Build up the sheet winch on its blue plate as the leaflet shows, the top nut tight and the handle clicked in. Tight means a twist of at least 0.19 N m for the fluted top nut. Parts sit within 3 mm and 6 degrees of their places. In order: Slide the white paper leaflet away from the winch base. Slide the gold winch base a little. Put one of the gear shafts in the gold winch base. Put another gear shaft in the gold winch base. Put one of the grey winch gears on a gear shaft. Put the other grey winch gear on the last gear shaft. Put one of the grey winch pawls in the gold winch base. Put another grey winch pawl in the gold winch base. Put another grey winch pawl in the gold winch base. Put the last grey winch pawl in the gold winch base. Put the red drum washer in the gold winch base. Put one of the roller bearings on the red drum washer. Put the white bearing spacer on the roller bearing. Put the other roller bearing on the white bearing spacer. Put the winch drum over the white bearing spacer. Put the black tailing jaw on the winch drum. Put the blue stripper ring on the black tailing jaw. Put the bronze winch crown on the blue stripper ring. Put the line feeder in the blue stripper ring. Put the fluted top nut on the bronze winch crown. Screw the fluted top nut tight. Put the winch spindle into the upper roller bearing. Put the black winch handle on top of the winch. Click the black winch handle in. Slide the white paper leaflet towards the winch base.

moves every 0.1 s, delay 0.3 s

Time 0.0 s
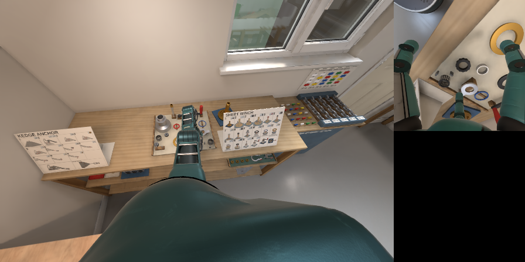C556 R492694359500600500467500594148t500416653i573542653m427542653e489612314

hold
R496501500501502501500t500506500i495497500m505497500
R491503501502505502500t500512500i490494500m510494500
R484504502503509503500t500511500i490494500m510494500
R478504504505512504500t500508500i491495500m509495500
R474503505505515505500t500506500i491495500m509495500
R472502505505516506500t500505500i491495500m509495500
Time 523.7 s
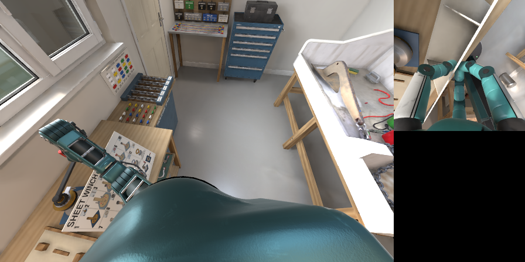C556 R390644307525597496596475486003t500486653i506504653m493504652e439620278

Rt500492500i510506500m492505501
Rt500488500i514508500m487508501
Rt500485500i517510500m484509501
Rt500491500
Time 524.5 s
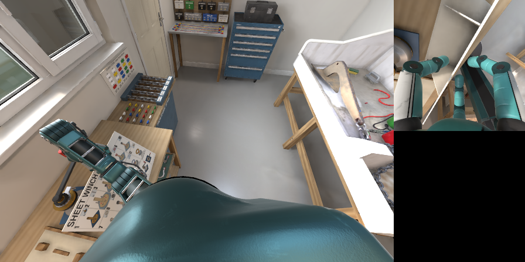C556 R390644307525597496596475486043t500468653i526515652m475514652e439620278

hold
R500499500
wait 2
R499496500
R498490500
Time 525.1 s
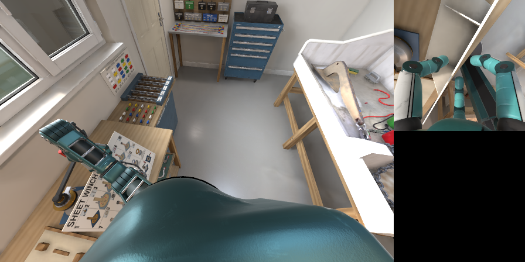C556 R390644307525597496596475486046t500469653i527516652m473515652e439620278

R496484501500499499500
R495481501
R495481501
R496484500
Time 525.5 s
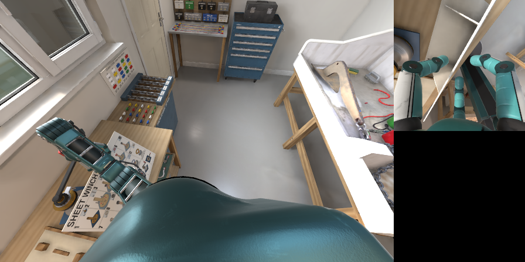C556 R389641308525597496596475486046t500469653i527516652m473515652e437618279

R497489500
R499495500
hold
hold
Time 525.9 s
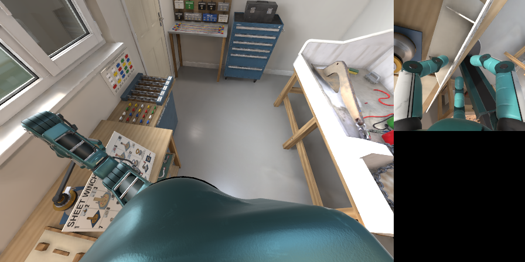C556 R387634308526597496596474487046t500469653i527516652m473515652e434614280

R500499500
R500495500e500495501
R500488500e500487501
R500480500e500479501
R501474500e499475501
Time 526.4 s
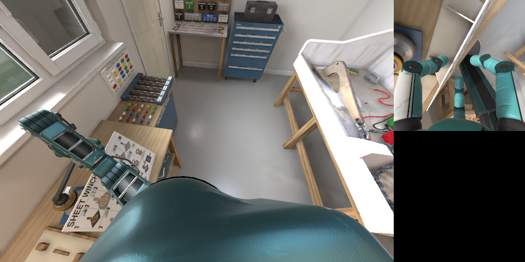C556 R387634308526597496596474487046t500469653i527516652m473515652e434613280

R501471500e498474502
R500474500e498476501
R500478500e499478501
R500481500e500479500
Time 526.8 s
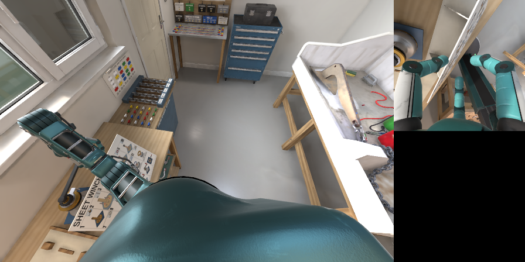C556 R387632308526597496596474487046t500469653i527516652m473515652e434613281

R500481500e501479500
R500486500e502482499
R501493500
hold
